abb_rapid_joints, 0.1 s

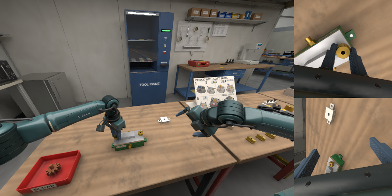R joints 72 84 -70 136 -117 62 114, 434 -285 170, 63 14 -77, -62 -51 -60, 110. L joints 85 18 -90 76 -94 88 -167, 523 64 73, -1 1 -100, 70 71 0, 28. Torso joints 349. Base. Camera 118 -19 506, 87 -18 -46, -21 -98 0
T_ROB_R: MoveAbsJ [72.1,84.0,-70.1,135.5,-116.9,62.4,113.8], vmax, fine, tool0;
T_ROB_R: g_MoveTo 110.0;
T_ROB_L: MoveAbsJ [84.6,18.2,-89.8,76.0,-94.3,87.9,-166.7], vmax, fine, tool0;
T_ROB_L: g_MoveTo 28.3;
Set_torso [349.1];
Set_base [0.0,0.0,0.0];

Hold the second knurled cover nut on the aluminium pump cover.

T_ROB_L: MoveAbsJ [84.4,18.3,-89.4,75.9,-94.2,87.7,-162.1], vmax, fine, tool0;
T_ROB_L: g_MoveTo 43.3;
Set_base [-0.2,0.0,0.0];
